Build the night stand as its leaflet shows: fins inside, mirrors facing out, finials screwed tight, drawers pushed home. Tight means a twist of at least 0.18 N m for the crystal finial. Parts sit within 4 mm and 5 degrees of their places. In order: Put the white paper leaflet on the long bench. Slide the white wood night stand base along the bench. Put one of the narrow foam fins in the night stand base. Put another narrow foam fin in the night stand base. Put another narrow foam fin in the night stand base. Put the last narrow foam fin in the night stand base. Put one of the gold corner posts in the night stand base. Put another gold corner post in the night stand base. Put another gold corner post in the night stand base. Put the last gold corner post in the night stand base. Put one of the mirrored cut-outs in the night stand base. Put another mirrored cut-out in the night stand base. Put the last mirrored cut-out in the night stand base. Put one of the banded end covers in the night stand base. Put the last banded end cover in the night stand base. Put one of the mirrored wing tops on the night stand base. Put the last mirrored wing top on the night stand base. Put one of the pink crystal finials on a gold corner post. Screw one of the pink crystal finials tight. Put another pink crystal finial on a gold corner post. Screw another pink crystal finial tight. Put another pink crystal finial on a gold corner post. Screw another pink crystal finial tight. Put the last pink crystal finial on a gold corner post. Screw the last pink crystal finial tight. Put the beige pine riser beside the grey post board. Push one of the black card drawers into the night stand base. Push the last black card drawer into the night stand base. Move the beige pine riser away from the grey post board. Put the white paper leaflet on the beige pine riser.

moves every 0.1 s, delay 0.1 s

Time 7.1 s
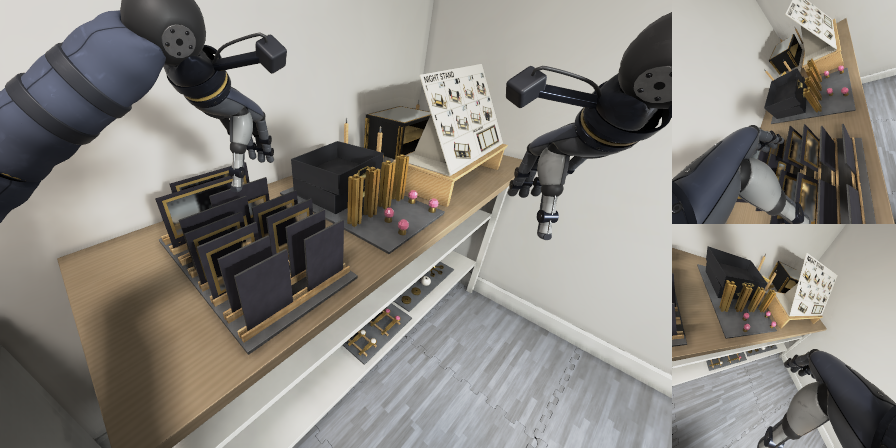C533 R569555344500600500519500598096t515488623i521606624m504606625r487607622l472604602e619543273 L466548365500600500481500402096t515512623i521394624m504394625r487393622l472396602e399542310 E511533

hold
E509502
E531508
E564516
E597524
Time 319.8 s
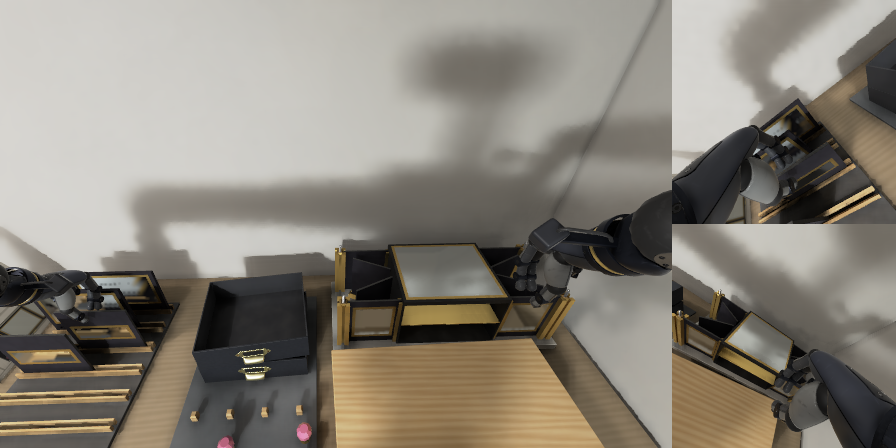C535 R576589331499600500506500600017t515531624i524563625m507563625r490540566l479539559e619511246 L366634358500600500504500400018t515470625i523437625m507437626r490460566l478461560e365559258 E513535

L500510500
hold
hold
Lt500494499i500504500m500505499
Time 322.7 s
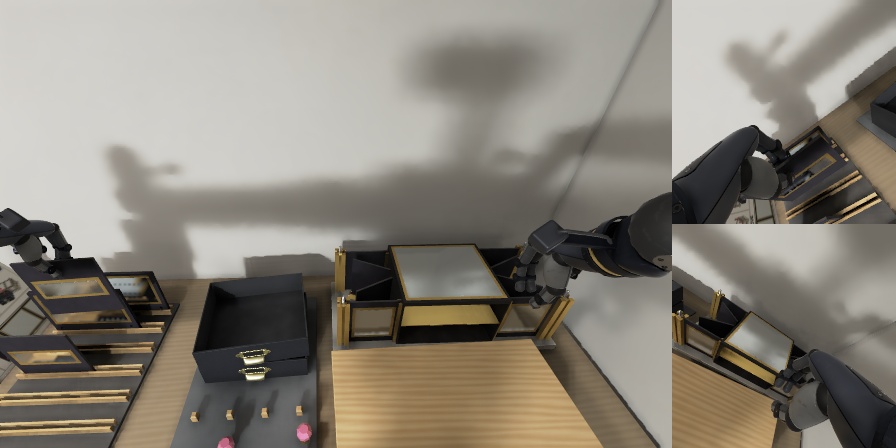C535 R576589331500600500506500600017t515531624i524563625m507563625r490540566l479539559e620512246 L367596358500600500501500400001t515461624i524446625m507446625r490457556l478458551e364560256 E513535

L554485510500521502500
L561493511500521502500
L564496511500520502500
L564497510500519502500
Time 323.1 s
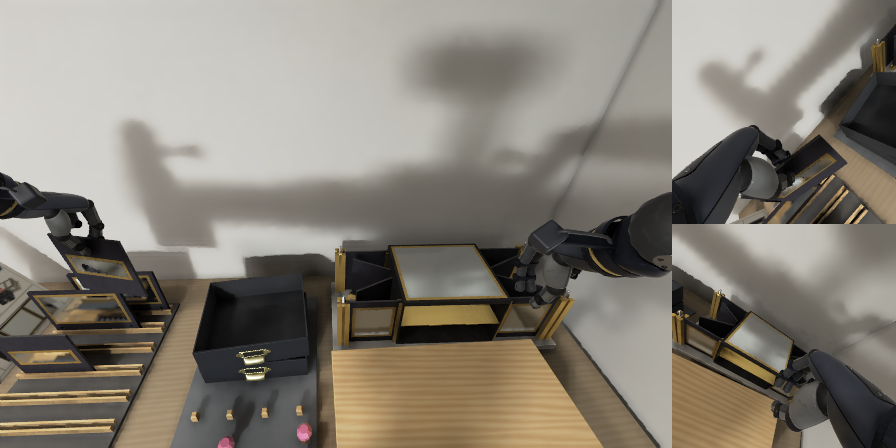C535 R576589331500600500506500600017t515531624i524563625m507563625r490540566l479539559e620512246 L391590362496600501472500404001t515461624i524446625m507446625r489457556l478458551e366558265 E513535

L563498510501519502500
L563498510501519501500
L563498510501519501500e514492533
L563498510501519501500e516490535
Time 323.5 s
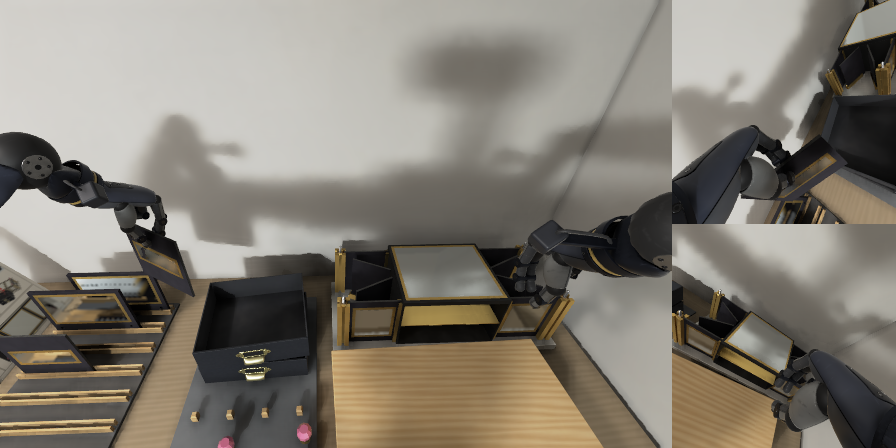C535 R576589331500600500506500600017t515531624i524563625m507563625r490540566l479539559e620512246 L415589366494600503449500414001t515461624i524446625m507446625r489457556l478458551e369556275 E513535

L563498511502518501500e519491537
L563499510502518501500e522491537
L563499510502519501500
L562499510502519501500
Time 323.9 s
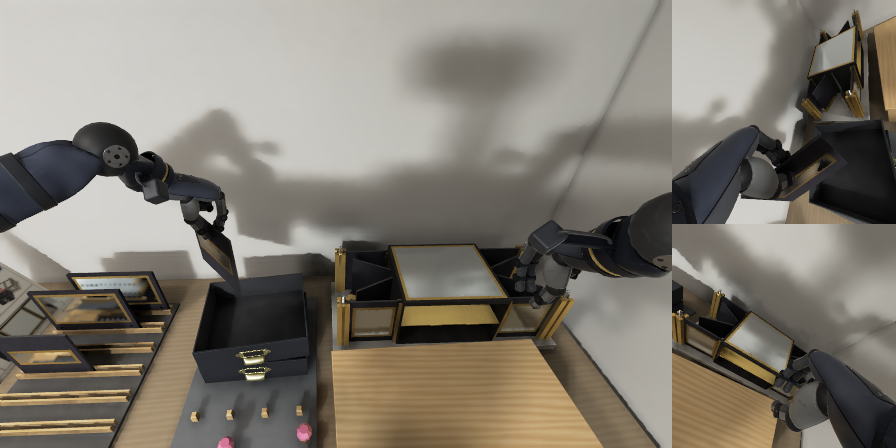C535 R576589331500600500506500600017t515531624i524563625m507563625r490540566l479539559e620512246 L442589371493600507427500431001t515461624i524446625m507446625r489457556l478458551e377552291 E513535

L562500510502518501500
L562499510502518501500
L563499510502519500500e541494535
L563499510502520500500
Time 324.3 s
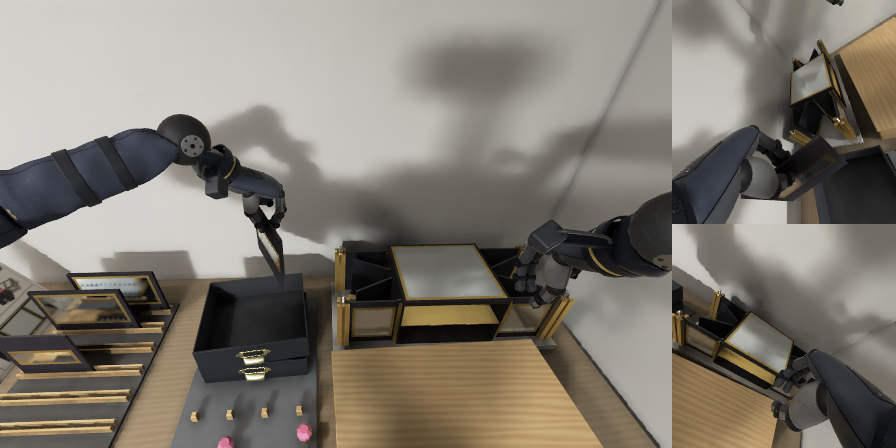C535 R576589331500600500506500600017t515531624i524563625m507563625r490540566l479539559e620512246 L469588375494599511411499454001t515461624i524446625m507446625r489457556l478458551e392550308 E513535

L562499510502520500500
L559501509503520500500
L546508507503518500500
L530516505502514500500
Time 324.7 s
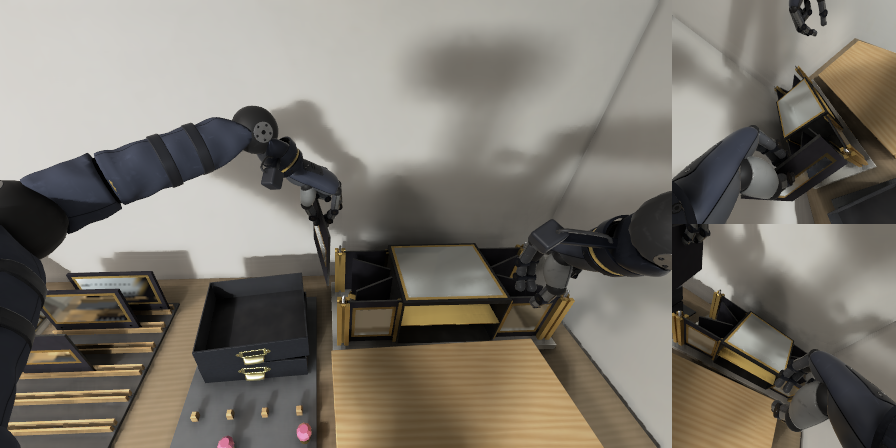C535 R576589331500600500506500600017t515531624i524563625m507563625r490540566l479539559e619512246 L498588380498599516401500486001t515461624i524446625m507446625r489457556l478458551e416550323 E513535

L514520502501508500500
L503520500e502507501
L499513500
hold
